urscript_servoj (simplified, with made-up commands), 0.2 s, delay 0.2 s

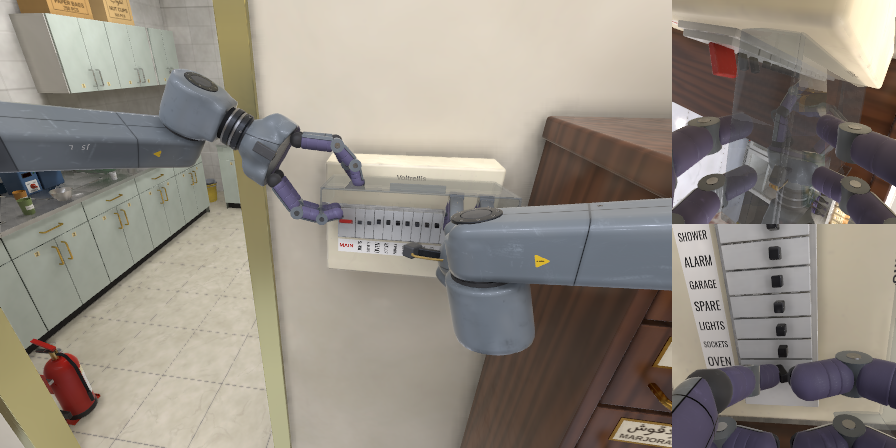R joints -46 143 59 122 -149 68 -72, 707 -57 1513, 99 3 -15, 15 -3 99, 6, tips -1 -12 180, 22 13 130, -22 14 130, -22 -14 130. L joints -21 129 18 98 5 57 -74, 638 140 1591, 19 -83 -53, 28 -47 84, 45, tips 22 32 175, 22 -33 175, -22 -30 174, -22 31 175. Torso joints 931. Camera 140 23 1784, 87 23 -44, 25 -97 0
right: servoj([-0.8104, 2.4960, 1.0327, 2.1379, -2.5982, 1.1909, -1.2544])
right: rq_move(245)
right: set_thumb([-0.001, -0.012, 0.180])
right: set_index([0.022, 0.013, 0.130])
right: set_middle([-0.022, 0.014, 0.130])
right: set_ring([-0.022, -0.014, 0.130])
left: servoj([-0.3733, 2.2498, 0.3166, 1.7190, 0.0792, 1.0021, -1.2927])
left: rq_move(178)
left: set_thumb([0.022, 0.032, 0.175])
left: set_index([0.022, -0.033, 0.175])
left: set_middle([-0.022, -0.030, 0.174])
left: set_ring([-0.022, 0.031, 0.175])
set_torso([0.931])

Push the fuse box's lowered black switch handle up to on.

right: servoj([-0.8063, 2.4952, 1.0355, 2.1367, -2.6075, 1.1947, -1.2526])
right: rq_move(255)
right: set_thumb([0.002, 0.018, 0.167])
right: set_index([0.022, 0.014, 0.131])
left: servoj([-0.3677, 2.2657, 0.3111, 1.7132, 0.0676, 1.0123, -1.2838])
left: rq_move(203)
left: set_thumb([0.022, 0.019, 0.172])
left: set_index([0.022, -0.015, 0.171])
left: set_middle([-0.022, -0.018, 0.172])
left: set_ring([-0.022, 0.015, 0.170])
